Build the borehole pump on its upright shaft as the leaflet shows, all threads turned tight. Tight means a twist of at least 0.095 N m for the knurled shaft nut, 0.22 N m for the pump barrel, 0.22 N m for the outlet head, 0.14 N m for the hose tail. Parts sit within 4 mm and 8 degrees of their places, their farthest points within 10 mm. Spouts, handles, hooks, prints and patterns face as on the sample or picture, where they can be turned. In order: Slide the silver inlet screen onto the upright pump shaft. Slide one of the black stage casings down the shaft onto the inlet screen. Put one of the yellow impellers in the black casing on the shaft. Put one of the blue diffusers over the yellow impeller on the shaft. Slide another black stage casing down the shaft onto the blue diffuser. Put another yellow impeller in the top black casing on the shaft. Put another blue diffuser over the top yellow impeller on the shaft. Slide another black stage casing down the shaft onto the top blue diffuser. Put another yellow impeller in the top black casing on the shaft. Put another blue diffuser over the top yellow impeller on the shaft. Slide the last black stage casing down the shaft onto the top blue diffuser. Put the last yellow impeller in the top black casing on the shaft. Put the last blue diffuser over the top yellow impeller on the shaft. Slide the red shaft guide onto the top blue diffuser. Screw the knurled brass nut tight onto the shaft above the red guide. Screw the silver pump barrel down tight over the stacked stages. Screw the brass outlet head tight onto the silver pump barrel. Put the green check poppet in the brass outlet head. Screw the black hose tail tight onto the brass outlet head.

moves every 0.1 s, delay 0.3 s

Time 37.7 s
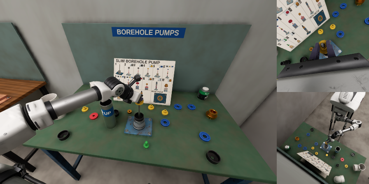C537 R503600368543571556579500439023e422552265 E505536

R500532500
R500532499
R500532499
R500531500
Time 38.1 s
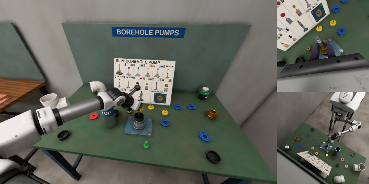C537 R504616368543571556579500439023e421556267 E505536

R500528500
R500522500
R500515500
R500509500
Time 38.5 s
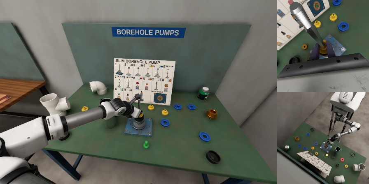C537 R504628368543571556579500439023e420563270 E505536

R500505500
hold
hold
R499501499500499500517
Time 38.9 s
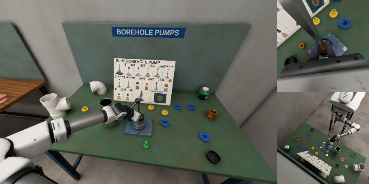C537 R504632368543570556579500439023e420566271 E505536

hold
hold
R500501500
hold
hold
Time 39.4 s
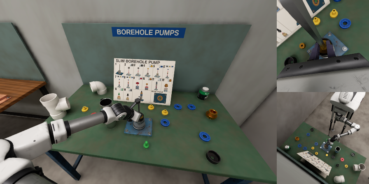C537 R504632368543570557580500440030e420567270 E505536

R498498498
R494495493
R491490486
R488484478
